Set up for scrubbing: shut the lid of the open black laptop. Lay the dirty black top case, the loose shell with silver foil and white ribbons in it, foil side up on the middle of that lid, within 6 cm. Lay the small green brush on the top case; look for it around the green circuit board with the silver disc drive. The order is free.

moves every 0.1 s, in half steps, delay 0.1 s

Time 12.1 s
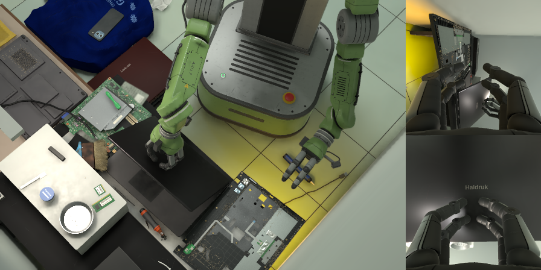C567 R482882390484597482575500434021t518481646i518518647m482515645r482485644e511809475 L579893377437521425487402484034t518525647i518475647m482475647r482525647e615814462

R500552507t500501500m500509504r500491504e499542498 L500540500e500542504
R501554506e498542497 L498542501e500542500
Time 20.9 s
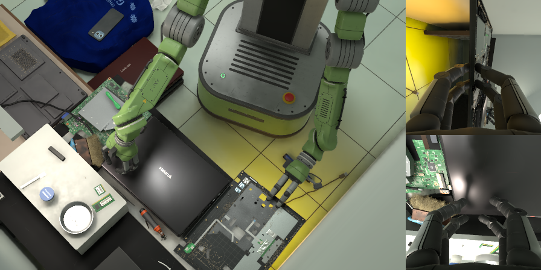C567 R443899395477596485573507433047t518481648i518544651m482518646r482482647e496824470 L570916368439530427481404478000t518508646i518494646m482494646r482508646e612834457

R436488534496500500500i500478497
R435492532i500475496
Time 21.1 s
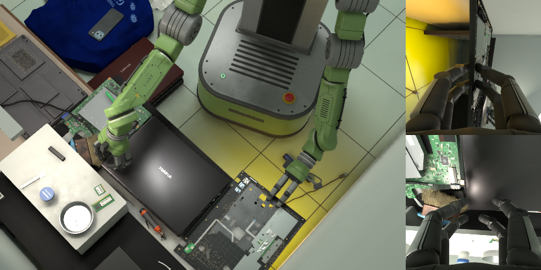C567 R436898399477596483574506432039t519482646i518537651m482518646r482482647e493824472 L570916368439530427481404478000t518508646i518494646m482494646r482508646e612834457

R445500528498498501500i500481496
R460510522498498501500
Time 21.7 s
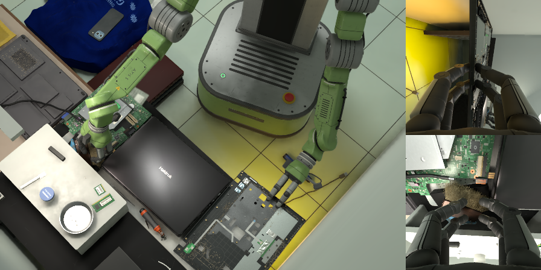C567 R426903404477596482574505433020t519482646i518518647m482518646r482482647e487821472 L570916368439530427481404478000t518508646i518494646m482494646r482508646e612834457

R494514501
R491512505
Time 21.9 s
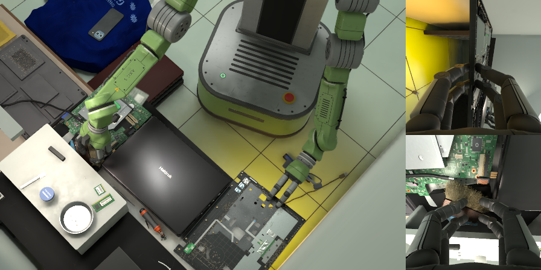C567 R425903404477596482574506433019t519483646i518518646m482518646r482482647e486820471 L570916368439530427481404478000t518508646i518494646m482494646r482508646e612834457

R486512511t499499501
R479512512t499498502
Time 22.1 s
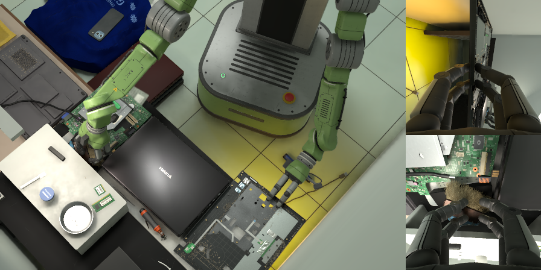C567 R423903404477596482574505433018t519484645i518518646m482518646r482482647e485819471 L570916368439529427481404478000t518508646i518494646m482494646r482508646e612834457

R479512512
R484510512t500496503
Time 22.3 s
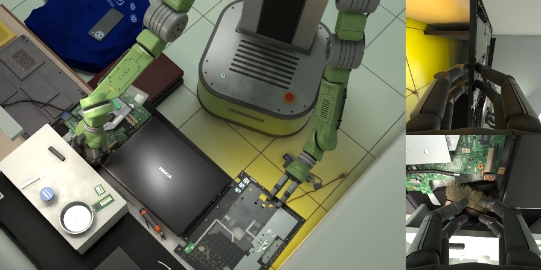C567 R421903405477596482574505433018t518485646i518519646m482518646r482482647e483818470 L570916368439530427481404478000t518508646i518494646m482494646r482508646e612834457

R491504512
R498494513t501494503
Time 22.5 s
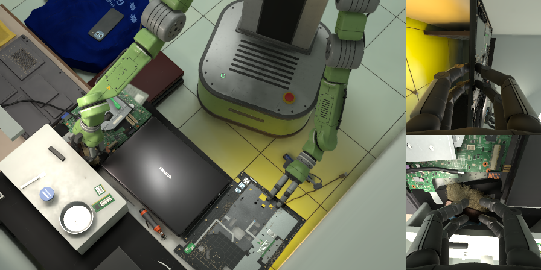C567 R420903406477596482574505433018t518485646i518519646m482518646r482482647e483818471 L570916368439530427481404478000t518508646i518494646m482494646r482508646e612834457

R510480508t501494502
R521468499t501496500
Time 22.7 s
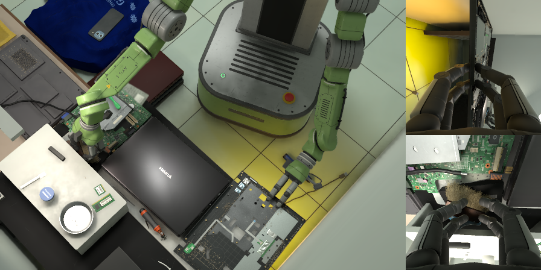C567 R420901407477596482574505433022t518480648i518518646m482518646r482482647e484820473 L570916368439530427481404478000t518508646i518494646m482494646r482508646e612834457

R536470490t500499499
R553480480t500502499
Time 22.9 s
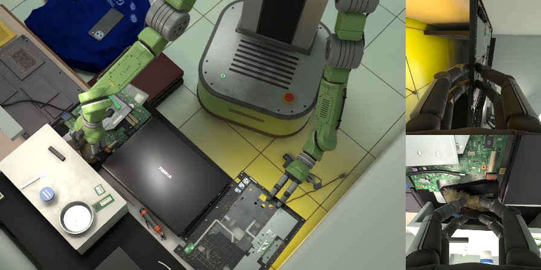C567 R424898406477596482574505433023t519479648i518518646m482518646r482482647e488822474 L570916368439530427481404478000t518508646i518494646m482494646r482508646e612834457

R565490473t500503499
R574498467
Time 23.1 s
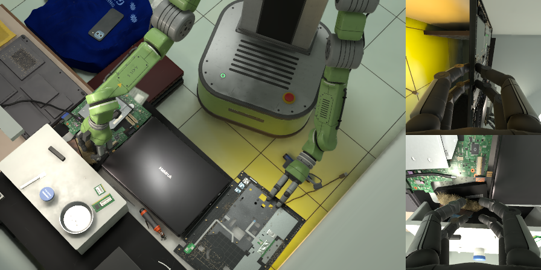C567 R431897403477596482574505433021t519481647i518518646m482518646r482482647e492824474 L570916368439530427481404478000t518508646i518494646m482494646r482508646e612834457

R576502464
R574506465
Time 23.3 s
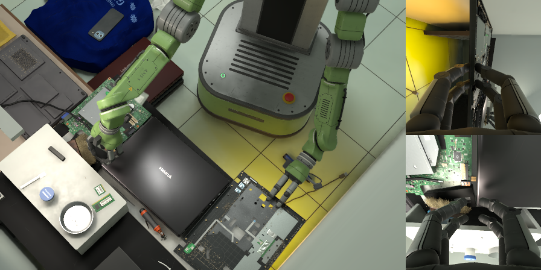C567 R439897399477596482574506433020t519482647i518518646m482518646r482482647e495825474 L570916368439530427481404478000t518508646i518494646m482494646r482508646e612834457

R563508469
R548516478
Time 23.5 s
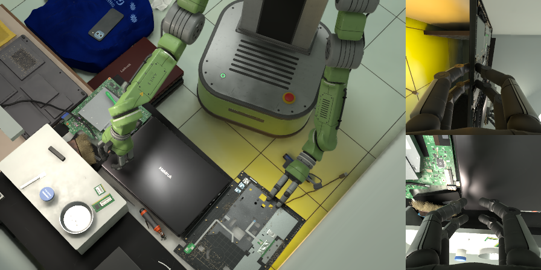C567 R446898395477596482574506433020t519482647i518518646m482518646r482482647e498825472 L570916368439530427481404478000t518508646i518494646m482494646r482508646e612834457

R528522485
R514528492
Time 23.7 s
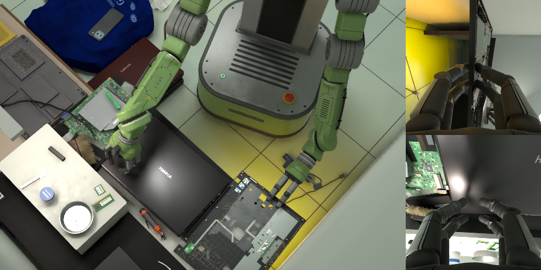C567 R450901393477596482574506433020t519482647i518518646m482518646r482482647e499825471 L570916368439530427481404478000t518508646i518494646m482494646r482508646e612834457

R504526495
R499522498
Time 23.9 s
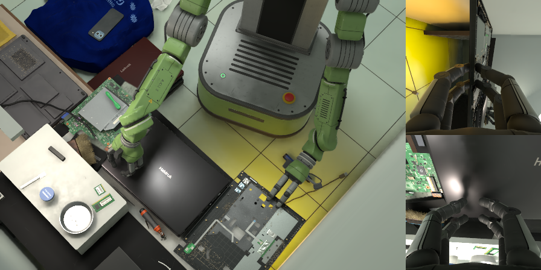C567 R450903392477596482574505433018t519482647i518516645m482518646r482482647e499824470 L570916368439530427481404478000t518508646i518494646m482494646r482508646e612834457

R498524504
R498524504i500503502
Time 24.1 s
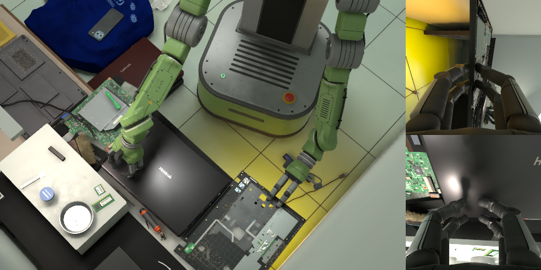C567 R450904392477596482574505433018t519482647i518516645m482518646r482482647e499824469 L570916368439529427481404478000t518508646i518494646m482494646r482508646e612834457

R498522504i500504503
R499520505t499500500
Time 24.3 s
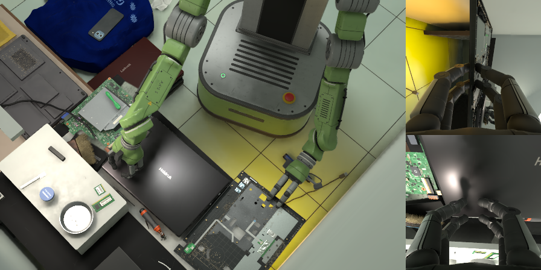C567 R450905392477596482574505433018t519482647i518515645m482518646r482482647e498823469 L570916368439529427481404478000t518508646i518494646m482494646r482508646e612834457

R499522505i500505503
R499526505i500506504
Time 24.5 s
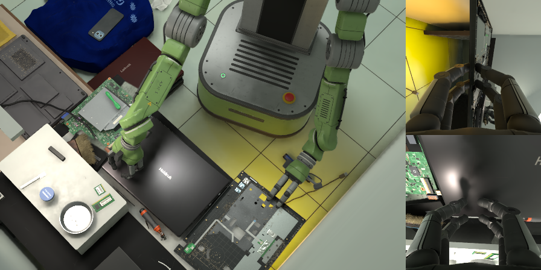C567 R450905392477596482574505433017t518482646i518515645m482518646r482482647e498823468 L570916368439529427481404478000t518508646i518494646m482494646r482508646e612834456

R499528505i500507504
R500528507i500508505
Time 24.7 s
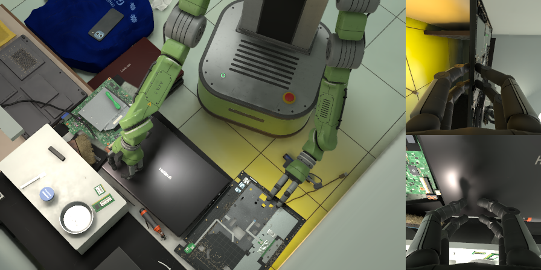C567 R450906392477596482574505433016t518482646i518514644m482518646r482482647e498823468 L570916368439529427481404478000t518508646i518494646m482494646r482508646e612834456

Ri500510505
hold
Ri500512506
Ri500513506
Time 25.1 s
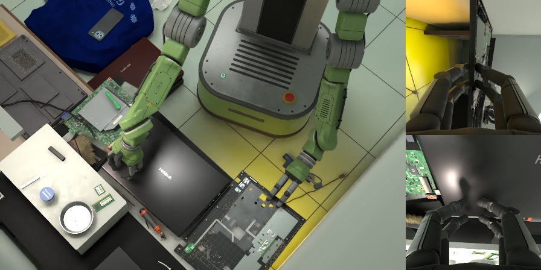C567 R450906391477596482574505433016t518482646i518514644m482518646r482482647e498823467 L570916368439529427481404478000t518508646i518494646m482494646r482508646e612834456

Rt501501501i500514506
R500524512t501493501i500522506m500506501r500494500 L498500501500500500500
R497516514t501491501i500525505m500507500r500493500 L498494501498500501500t500473484i500540468m500539468r500462474
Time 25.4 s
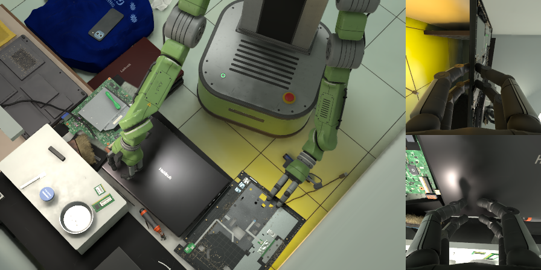C567 R450905392477596482574505433016t518482646i518514645m482519646r482481647e498823468 L570916368439529427481404478000t518508646i518494646m482494646r482508646e612834457

R494500517t501490501i500527505r500494500 L499480498495500503500
R492478519498502501500t500495500i500527504 L499462498491500508500
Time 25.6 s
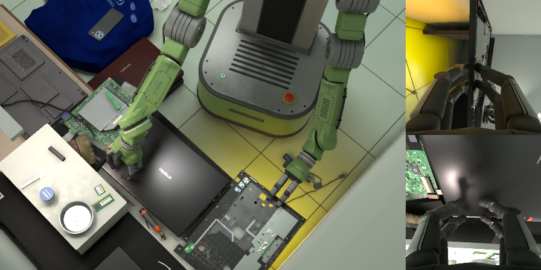C567 R449905393478596482574505433032t519474647i518522646m482524646r482476647e498824469 L570914368438527426482404479000t518508646i518494646m482494646r482508646e612834458

R492462521498508501500t499500500i500523503 L500440500487500513500
R488454526497516499500i500503500 L501422502481500516500
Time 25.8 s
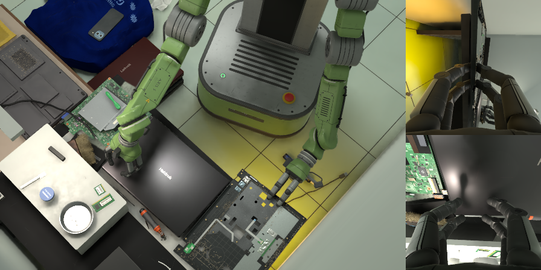C567 R448901395477596482573505431051t519473647i518540649m482525646r482475647e499826472 L570908368437521425486402484000t518508646i518495645m482495645r482508646e613834462

R490464534498524497500t500502500i500488498e501508513 L501410502478500518500i500538470m500538470e504492535
R490482538499530494500i500484498e502512520 L500404500478500518500
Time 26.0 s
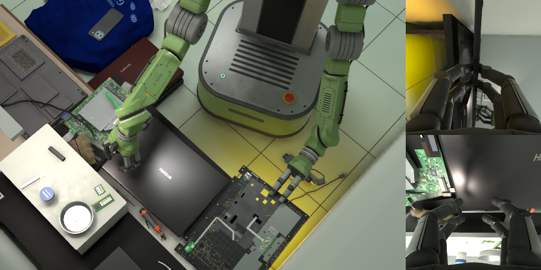C567 R447897398477596484566503425048t518474647i518538649m482525646r482475647e499827475 L570899368436511424493401492000t518509646i518496644m482496644r482509647e613833466

R493492539499534494500i500487498e501514518 L500408500480500517500t500471482i500536472m500536473r500460472
R494498541500536493500e501512518 L498422501481500516500
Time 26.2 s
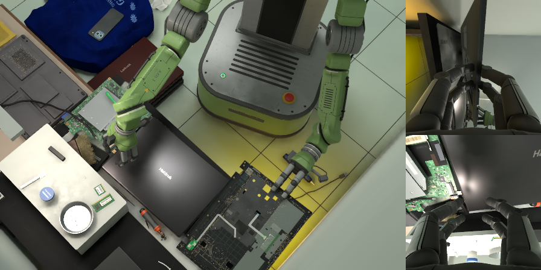C567 R446896403478596486556501417037t519475647i518528648m482525646r482475647e500829477 L570889368436503423498400498000t518510647i518496644m482496643r482510647e614833471

R494496541499536494500i500497499 L494442506485502514500i500535474m500534475r500459471
R494496541499536494500 L484466516491506508500
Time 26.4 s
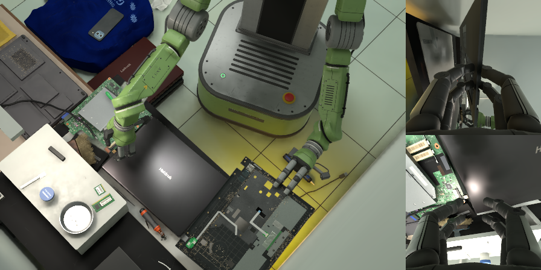C567 R445896407478597488544499410035t519475647i518525647m482525646r482475647e500830480 L569882368436496424503400503000t518510647i518496644m482496643r482510647e614832473

R494496541499536494500 L470484532494508506500
R494496541499536494500 L455492546495512503500e500498516
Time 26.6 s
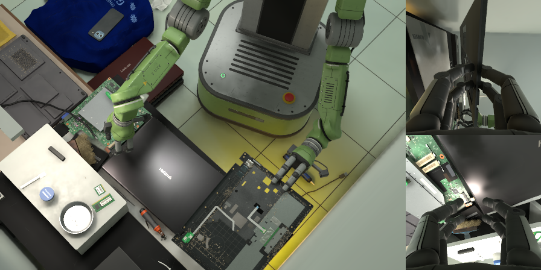C567 R445896412479597491532498405034t519475647i518525647m482525646r482475647e500831482 L566880372434494426504400505000t518510647i518496644m482496643r482509647e614832475

R494496541500536493500 L446498558498516501500e502498520
R494496541500538493500e498508513 L438498563498518501500e502496520
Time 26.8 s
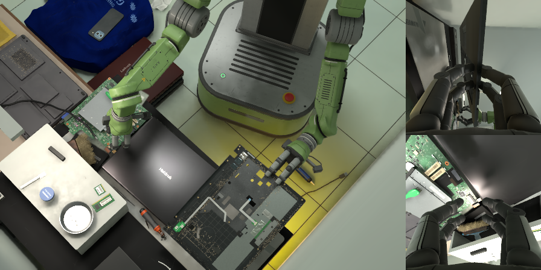C567 R444895416481598493518497402034t519475647i518525647m482525646r482475647e501831483 L560880378429494429504400505000t518510647i518496644m482496643r482509647e614832478

R494498541498538492500 L435502567499520503500
R494498541498536492500 L436500564499520503500t500470481i500535475m500534476r500459470
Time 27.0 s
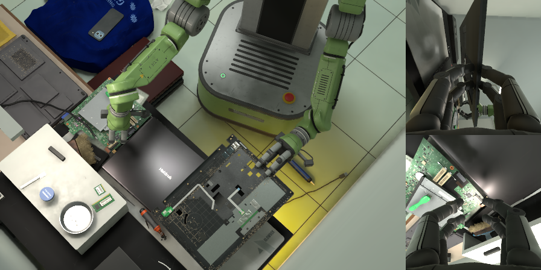C567 R444895421483598495504496400034t519475647i518525647m482525646r482475647e501833486 L553880385425494434505400504000t518510647i518496644m482496643r482509647e615831480

R493494539499536494500 L436500560498520501500
R494496541499536494500 L436502557498520501500
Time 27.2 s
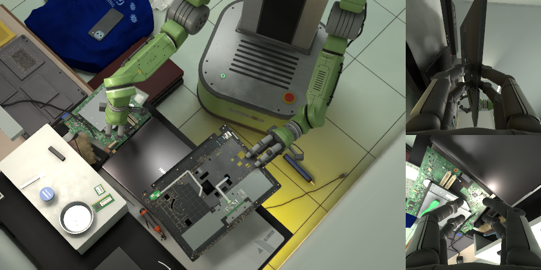C567 R443895425485599497490495401034t519475647i518525647m482525646r482475647e501833487 L545880392420494440504400503000t518510647i518496644m482496644r482509647e615831482

R494496541499536494500 L438504556498520501500
R494498541500536493500 L440506555498520501500
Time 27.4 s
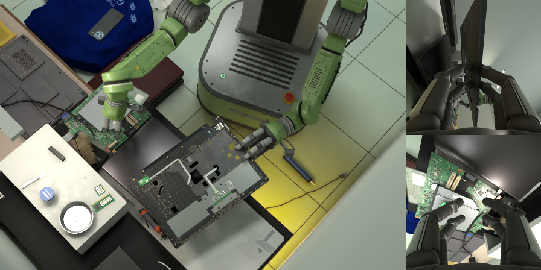C567 R442895429487599498476495403034t519475647i518525647m482525646r482475647e501834489 L538881398416495446504400503000t518510647i518496644m482496644r482509647e616832482

R494498541500536493500 L447506548500518500500
R492496542499536494500 L459508536500514500500t500470480i500534476m500533477r500459469
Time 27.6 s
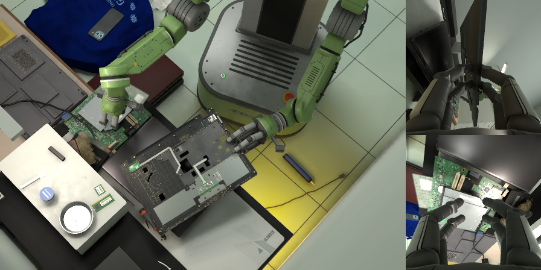C567 R441894434489599499463495407034t519475647i518525647m482525646r482475647e501834491 L532882403413495451504400502000t518510647i518496644m482496644r482509647e616832482

R494496541499536494500 L473518525501510497500
R494496541498536492500 L487532513503506493500
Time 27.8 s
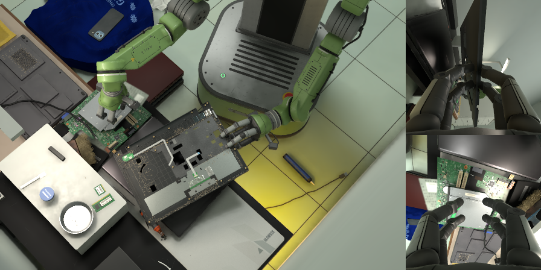C567 R441894438492600500450496413034t519475647i518525647m482525646r482475647e501835493 L529884406411497455503400502000t518510647i518496644m482496644r482509647e615832481

R494494541498536492500 L496544505507502491500
R494496541500538493500 L498552501505500490500e483502475
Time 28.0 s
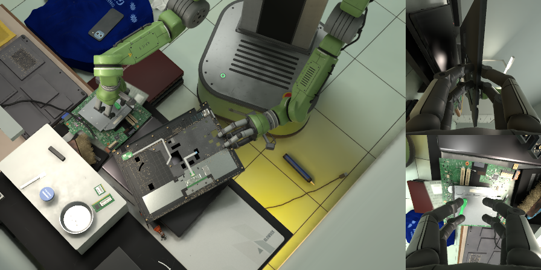C567 R440894443495600500439497421034t519475647i518525647m482525646r482475647e501835495 L528889407411501455499400499000t519510647i518496644m482496644r482509647e614833479

R495498538500534493500 L501560502506500487500
R496498535499530494500 L503560501506500487500
